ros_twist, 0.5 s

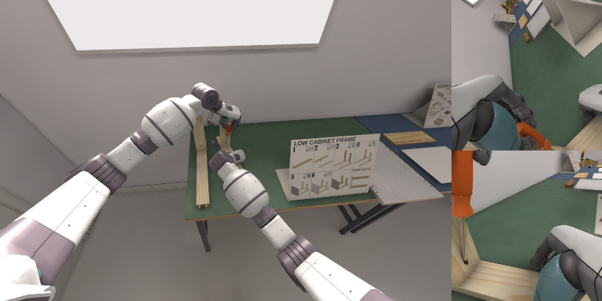R 752 -13 820, 50 21 -84, 38 -93 -1, 34, tips 21 20 153, 22 94 155, 9 55 79. L 801 13 1023, 36 11 -93, -31 95 0, 10, tips 22 -44 152, 36 -77 156, 8 -72 153. Base. Head 2 46. Camera 124 3 1538, 70 3 -72, 4 -100 0

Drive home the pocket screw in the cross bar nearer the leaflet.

right_twist: {linear: {x: 0.000, y: 0.000, z: 0.000}, angular: {x: 0.00, y: 0.00, z: 0.00}}
right_gripper: {position: 0.019}
right_thumb: {thumb_x: 0.004, thumb_y: 0.000, thumb_z: 0.001}
right_index: {index_x: 0.000, index_y: 0.000, index_z: 0.000}
right_middle: {middle_x: 0.000, middle_y: 0.000, middle_z: 0.000}
left_twist: {linear: {x: 0.005, y: -0.001, z: -0.008}, angular: {x: 0.26, y: 0.12, z: -0.79}}
left_gripper: {position: 0.000}
left_thumb: {thumb_x: 0.000, thumb_y: 0.000, thumb_z: 0.000}
left_index: {index_x: 0.000, index_y: 0.000, index_z: 0.000}
left_middle: {middle_x: 0.000, middle_y: 0.000, middle_z: 0.000}
cmd_vel: {linear: {x: 0.000, y: 0.000}, angular: {z: 0.000}}
head: {pan: 0.00, tilt: 0.00}
